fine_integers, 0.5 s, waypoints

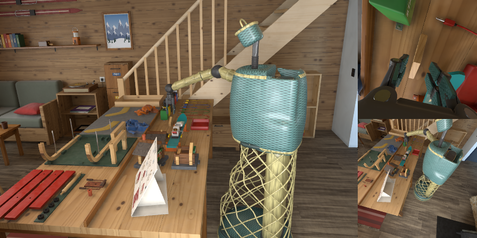R 938 -448 118, 0 -1 -100, -94 -33 0, 52. Base. Camera -394 1870 951, 45 -83 -32, -89 -46 -4
93791,-44783,11811,25583,-18119,129,5168,0,0,0

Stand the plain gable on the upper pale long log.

93904,-44733,6324,25574,-18118,82,5166,6,0,3
